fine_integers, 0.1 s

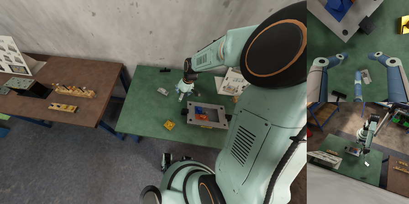R 445 86 927, 0 -2 -100, -24 97 -2, 57, tips 0 -36 147, 32 18 146, -32 18 147. Base. Camera 38 220 1506, 49 7 -87, 15 -99 0
44505,8590,92664,-3739,31169,-246,5703,0,-3619,14656,3167,1839,14612,-3174,1848,14652,0,0,0

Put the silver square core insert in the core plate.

46945,13542,91960,-8737,30082,-104,5729,0,-3647,14663,3180,1839,14606,-3215,1876,14656,0,-1,0
